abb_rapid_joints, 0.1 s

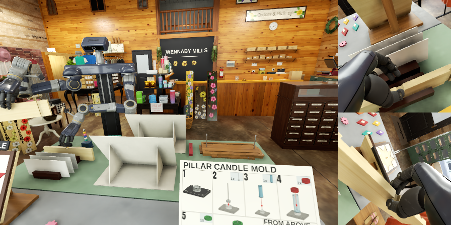R joints 73 90 -57 99 64 -94 11, 484 -424 1264, 0 -34 -94, 100 0 0, 12, tips 15 32 124, 24 59 125, 7 60 125, -10 43 56, -22 42 51. L joints -12 56 -79 78 27 -60 75, 401 -247 979, -14 -31 -94, -91 41 0, 25, tips 15 -27 124, 23 -67 125, 6 -67 125, -10 -40 67, -21 -39 60. Torso joints 697. Base. Camera 1462 135 1446, -91 27 -30, 29 96 -3
T_ROB_R: MoveAbsJ [72.6,89.5,-56.5,99.2,63.7,-94.2,10.6], vmax, fine, tool0;
T_ROB_R: g_MoveTo 12.0;
T_ROB_R: Set_thumb [14.7,32.5,124.1];
T_ROB_R: Set_index [23.6,59.0,125.4];
T_ROB_R: Set_middle [6.6,59.9,125.1];
T_ROB_R: Set_ring [-10.3,42.8,55.7];
T_ROB_R: Set_little [-21.9,41.6,50.9];
T_ROB_L: MoveAbsJ [-11.7,55.6,-78.8,78.3,26.9,-60.2,74.9], vmax, fine, tool0;
T_ROB_L: g_MoveTo 24.7;
T_ROB_L: Set_thumb [15.1,-27.0,124.3];
T_ROB_L: Set_index [23.3,-66.6,125.0];
T_ROB_L: Set_middle [5.8,-66.8,125.3];
T_ROB_L: Set_ring [-10.0,-40.3,66.6];
T_ROB_L: Set_little [-21.3,-39.1,60.0];
Set_torso [697.1];
Set_base [0.0,0.0,0.0];

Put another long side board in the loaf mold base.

T_ROB_R: MoveAbsJ [72.5,89.6,-56.5,99.2,63.8,-94.2,10.6], vmax, fine, tool0;
T_ROB_R: g_MoveTo 0.0;
T_ROB_R: Set_thumb [15.9,41.5,121.8];
T_ROB_R: Set_index [22.6,53.2,123.5];
T_ROB_R: Set_middle [6.3,56.5,123.7];
T_ROB_R: Set_ring [-10.6,42.3,56.2];
T_ROB_R: Set_little [-21.2,40.8,51.6];
T_ROB_L: MoveAbsJ [-11.6,55.6,-78.8,78.4,27.0,-60.1,74.8], vmax, fine, tool0;
T_ROB_L: g_MoveTo 25.0;
T_ROB_L: Set_thumb [14.6,-26.9,124.3];
T_ROB_L: Set_middle [5.8,-67.0,125.3];
T_ROB_L: Set_ring [-10.1,-40.8,66.3];
T_ROB_L: Set_little [-20.6,-39.0,60.0];
Set_base [0.0,-0.1,0.0];
